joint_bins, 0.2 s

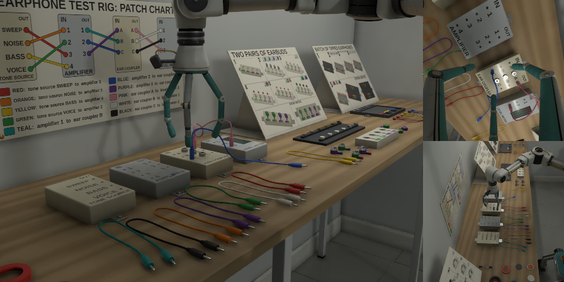R joints 107 34 -100 83 98 -87 104, 704 -194 91, 0 0 -100, 56 -83 0, 100, tips 0 -56 200, 49 28 200, -48 28 199. Torso joints 260. Base. Camera 68 509 318, 62 -75 -25, -77 -64 0

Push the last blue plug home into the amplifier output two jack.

129 128 129 127 129 127 128 146 128 128 128 128 128 128 128 128 128 128 128 128 128
